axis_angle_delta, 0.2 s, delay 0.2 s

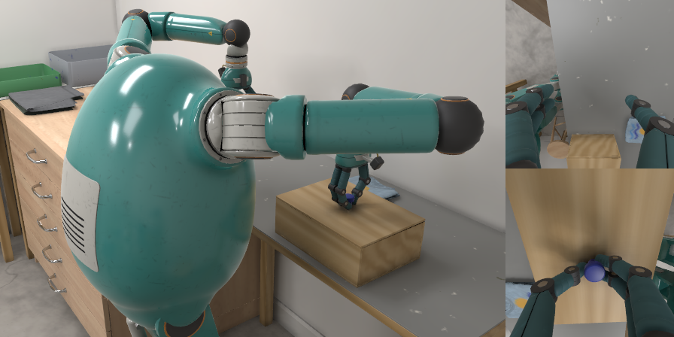R 349 -173 117, 0 0 -100, -100 1 0, 9, tips 0 -11 144, 12 16 146, -12 15 146. L 340 263 198, 0 1 -100, 100 -8 0, 105, tips 0 62 146, 12 -60 147, -12 -61 147. Base. Camera -504 -937 677, 55 73 -40, 80 -60 1

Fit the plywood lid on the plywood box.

right position: 0.1 0.0 -0.6; rotation: -0.24 0.95 -0.20 0.1; gripper: 0.0; thumb: 0.0 1.2 -0.5; index: 0.0 -1.0 -0.4; middle: 0.0 -1.0 -0.3
left position: 0.0 0.0 -0.1; rotation: -0.09 1.00 0.04 0.1; gripper: 10.6; thumb: 0.0 0.0 0.0; index: 0.0 -0.1 0.0; middle: 0.0 0.0 0.0
base: 0.0 0.0 0.0
